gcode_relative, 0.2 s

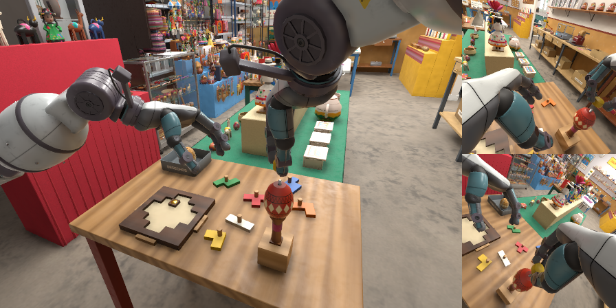R 654 -231 254, 1 0 -100, 90 43 1, 18, tips 21 38 153, 33 77 154, 9 77 154. L 666 -60 220, -6 -70 -71, -100 8 0, 78, tips 22 -8 154, 34 -107 155, 9 -107 155. Base. Camera 275 -347 470, 77 45 -46, 48 -87 -4

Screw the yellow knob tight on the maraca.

T1 G91 G1 X0.3 Y-1.2 Z0.0 A0.0 B0.0 C0.0 S3.3
T2 G91 G1 X0.0 Y0.0 Z0.0 A0.0 B0.0 C0.0 S78.4
